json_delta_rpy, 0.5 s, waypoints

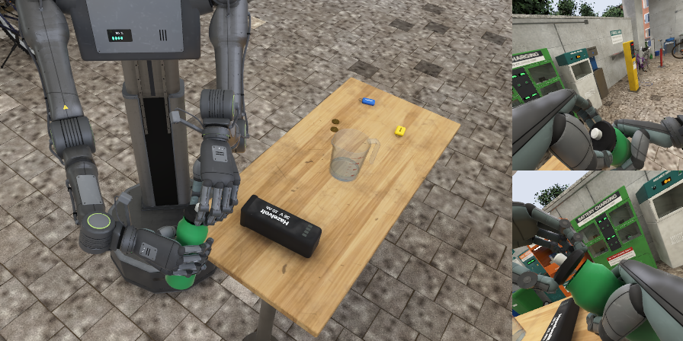R 723 154 163, -44 80 -41, 85 52 11, 19, tips 19 34 145, 25 75 147, 5 67 148, -15 74 143, -33 97 129. L 718 145 268, 30 -30 -91, -95 -21 -24, 53, tips 18 -21 148, 25 -92 149, 5 -91 149, -15 -83 145, -33 -86 130. Camera 1357 141 1042, -69 14 -71, 14 99 6

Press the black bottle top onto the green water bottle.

{"right": {"position": {"x": 0.2, "y": -0.2, "z": 0.4}, "rotation": {"roll": -0.3, "pitch": -0.2, "yaw": 0.0}, "grip": 0.03, "thumb": {"thumb_x": 1.2, "thumb_y": 37.0, "thumb_z": -13.0}, "index": {"index_x": -0.1, "index_y": -11.3, "index_z": -2.5}, "middle": {"middle_x": 1.0, "middle_y": -7.5, "middle_z": -2.8}, "ring": {"ring_x": 0.2, "ring_y": -6.3, "ring_z": -1.4}, "little": {"little_x": 0.1, "little_y": -1.2, "little_z": 0.2}}, "left": {"position": {"x": 3.4, "y": -3.3, "z": -11.5}, "rotation": {"roll": 0.0, "pitch": -0.1, "yaw": 0.0}, "grip": 0.33, "thumb": {"thumb_x": 4.8, "thumb_y": -47.0, "thumb_z": -16.1}, "index": {"index_x": -1.3, "index_y": 29.5, "index_z": -8.0}, "middle": {"middle_x": -0.2, "middle_y": 17.4, "middle_z": -5.2}, "ring": {"ring_x": 0.0, "ring_y": 0.1, "ring_z": 0.0}, "little": {"little_x": 0.1, "little_y": 0.1, "little_z": 0.0}}}
